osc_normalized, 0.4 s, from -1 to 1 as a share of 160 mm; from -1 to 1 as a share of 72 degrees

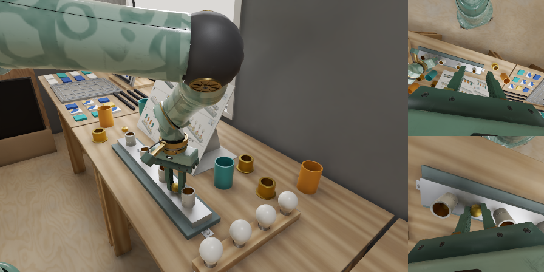R 375 -369 849, 1 -1 -100, 1 100 -1, 24. L 369 -57 1194, 0 0 -100, 45 89 0, 48. Base. Camera -106 -637 1298, 82 33 -48, 38 -92 2

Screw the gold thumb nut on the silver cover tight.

[0.002, 0.000, -0.004, 0.008, -0.003, -0.401, 1.00, 0.000, 0.000, 0.000, 0.000, 0.000, 0.000, 0.13, 0.000, 0.000, 0.000]
